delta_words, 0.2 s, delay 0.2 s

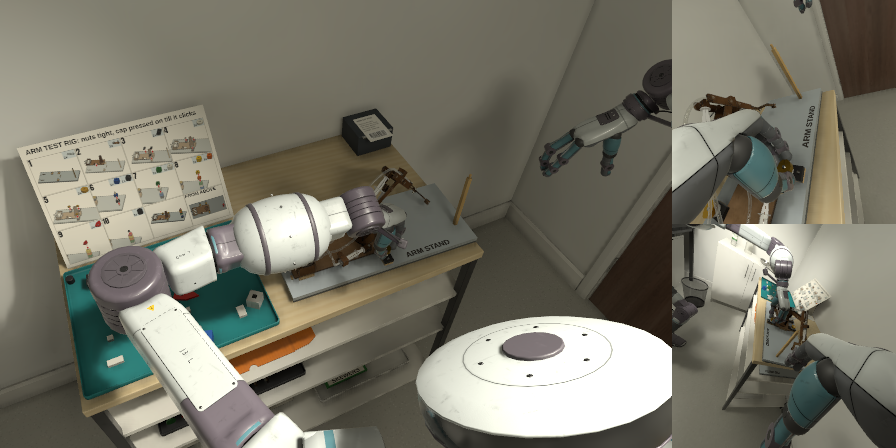R 605 793 904, -1 100 0, -100 -1 -1, 119, tips 21 -14 152, 30 130 154, 6 130 155. L 155 955 780, 1 100 1, -51 1 -86, 17, tips 23 -41 152, 33 -79 154, 9 -77 153. Base. Camera 1015, 3 75 67, 100 -4 0

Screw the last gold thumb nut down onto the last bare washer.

R right 0t500500500i500500500m500500500 L right 2 away 5 cw 4 close 15t498479492i497517494m500511495 B500500500
